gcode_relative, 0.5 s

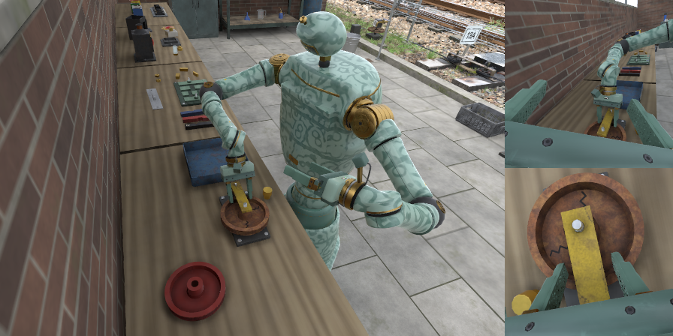R 450 77 72, 8 39 -92, 98 -22 0, 60. L 419 323 363, 24 -97 -7, -90 -20 -40, 110. Base. Camera 855 754 842, -43 -65 -63, -85 53 4

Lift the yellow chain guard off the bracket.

T1 G91 G1 X0.5 Y-0.2 Z0.1 A0.0 B0.0 C0.0 S19.9
